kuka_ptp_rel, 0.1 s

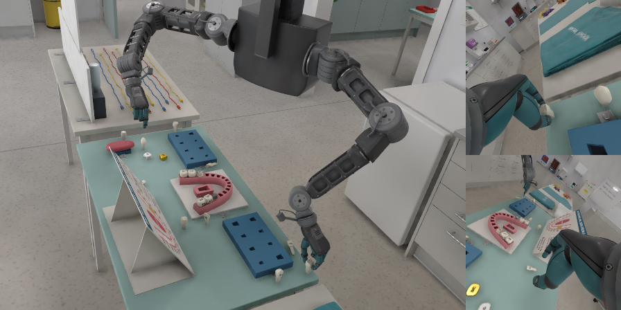R joints 38 89 -56 120 -75 45 138, 414 -318 240, 0 1 -100, 48 88 1, 29, tips 15 17 124, 15 77 125, 6 44 74, -10 40 66. L joints 79 61 -125 96 -138 70 -43, 455 473 46, -1 0 -100, -25 -97 0, 10, tips 15 -28 124, 15 -62 125, 7 -44 66, -10 -41 58. Torso joints 467. Base. Camera 1443 750 1082, -71 -44 -55, -58 81 9

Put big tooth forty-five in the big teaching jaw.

L: PTP_REL {A1 1.26, A2 1.30, A3 0.36, A4 1.72, A5 0.26, A6 1.25, A7 -0.96}
L: GRIP(0.0)
L: SET_middle({middle_x 0.0, middle_y 0.0, middle_z -1.2})
